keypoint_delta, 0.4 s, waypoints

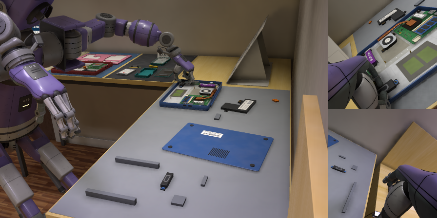R -249 295 632, 0 100 0, 82 0 -57, 96, tips 15 -12 123, 21 106 124, 4 106 125, -13 107 122. L 66 501 1456, -12 99 5, -91 -13 39, 6, tips 19 -32 107, 18 -60 108, 6 -45 62, -10 -43 56. Base. Camera 514, -2 39 92, 100 5 0

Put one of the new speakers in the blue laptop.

R500500500 L499502501497499501505501498t500501500i500499500m500500500r500500500
